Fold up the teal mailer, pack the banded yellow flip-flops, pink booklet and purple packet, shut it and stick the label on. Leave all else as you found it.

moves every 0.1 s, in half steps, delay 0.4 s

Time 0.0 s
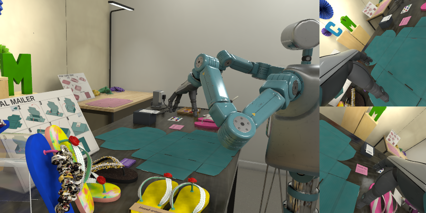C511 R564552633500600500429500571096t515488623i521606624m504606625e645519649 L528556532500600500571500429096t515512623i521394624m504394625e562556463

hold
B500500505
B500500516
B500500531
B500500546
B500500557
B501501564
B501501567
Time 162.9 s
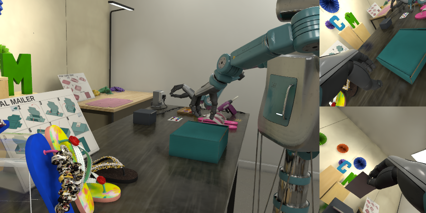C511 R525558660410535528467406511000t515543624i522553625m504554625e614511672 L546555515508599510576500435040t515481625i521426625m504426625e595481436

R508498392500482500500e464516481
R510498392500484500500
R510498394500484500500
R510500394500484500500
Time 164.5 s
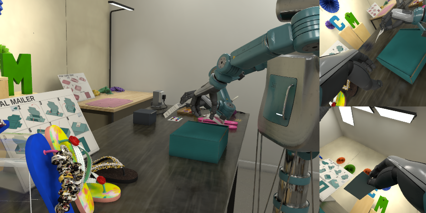C511 R532556579407534489466406496000t515543624i522553625m504554625e586528648 L546554515508599510576500435040t515481625i521426625m504426625e595481436

B497500493
B492500482
B487499468
B482499456
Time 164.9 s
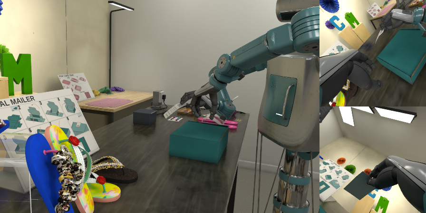C511 R532556579407534489466406496000t515543624i522553625m504554625e587528648 L546555515508599510576500435040t515481625i521426625m504426625e595481436

B478499446
B475499439
B472499433
Rt502516493i498487494 B471500429
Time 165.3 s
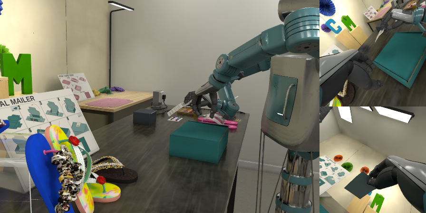C511 R541556591406534498466406499000t515543624i522553625m504554625e602527655 L549555526509599509569500428040t515481625i521426625m504426625e591481443

R502498501 B470500427
B471499428
B473499432
B475500439
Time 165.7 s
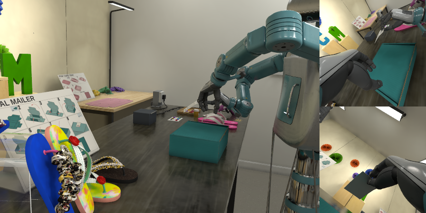C511 R569556617408534519466406507000t515543624i521553625m504554625e638527665 L562554552511599506551500414040t515481625i521426625m504426625e584481459

B478500447
B482499457
B487499468
B493499481
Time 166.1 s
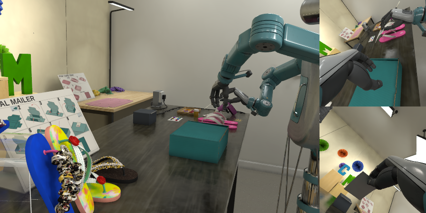C511 R595556633413534536468406513000t515543624i520553625m504554625e677527667 L576554571512599504534500406040t515481625i521426625m504426625e580481477

B498500493
hold
hold
hold
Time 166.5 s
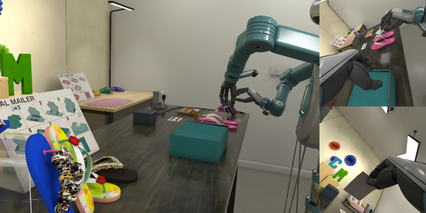C511 R611556639417534545470406516000t515543624i520553625m504554625e696527665 L586554579512599503524500403040t515481625i521426625m504426625e580481486

hold
hold
hold
R487500481 L487502494500504500500
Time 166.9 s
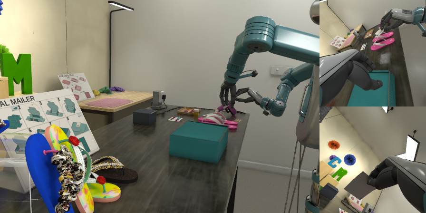C511 R610556639418534545470406516000t515543624i520553625m504554625e695527665 L585554579512599503524500403040t515481625i521426625m504426625e579481486

R473502460500498500500 L471504487499508502500
R453504435500496500500e440526469 L447506475501512504500
R440504417500496500500e424530455 L431508466501516504500
R436502409500496500500e420532446 L422510461498520506500
